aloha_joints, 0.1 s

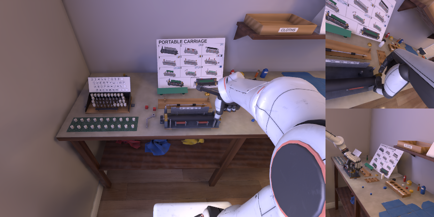R joints 13 -7 128 -34 30 32, 541 -135 65, 0 0 -100, 85 -53 0, 5, tips 25 46 155, 26 82 157, 9 62 105, -14 57 93, -31 56 84. Torso joints 409. Base. Camera 22 154 628, 71 -2 -71, -2 -100 0
[0.227, -0.124, 2.239, -0.599, 0.526, 0.561, 0.03, 0.025, 0.046, 0.155, 0.026, 0.082, 0.157, 0.009, 0.062, 0.105, -0.014, 0.057, 0.093, -0.031, 0.056, 0.084, 0.409, 0.000, 0.000, 0.000]

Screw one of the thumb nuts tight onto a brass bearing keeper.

[0.226, -0.124, 2.239, -0.599, 0.527, 0.561, 0.00, 0.025, 0.050, 0.153, 0.026, 0.078, 0.155, 0.009, 0.062, 0.104, -0.014, 0.057, 0.093, -0.030, 0.056, 0.084, 0.409, 0.000, 0.000, 0.000]
